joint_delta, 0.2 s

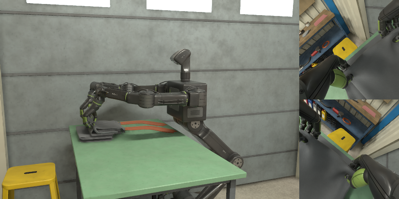R joints 87 33 -75 65 77 -74 24, 637 -202 907, -20 7 -98, 97 16 -19, 6, tips 17 42 122, 20 63 125, 3 61 125, -13 57 122, -28 58 109. L joints 92 6 -85 53 73 -73 44, 635 -13 905, -19 -6 -98, -98 12 18, 3, tips 17 -43 121, 21 -62 125, 4 -60 125, -13 -57 122, -28 -57 109. Torso joints 321. Base. Camera 805 1692 1329, -30 -94 -16, -95 30 0

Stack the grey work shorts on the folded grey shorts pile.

R507481477458509532481494t503527486i500480492m501491496r501500500l500500500 L495478502445498520469497t503475486i499521492m501510496r500500499l500500500 T496 B500500500
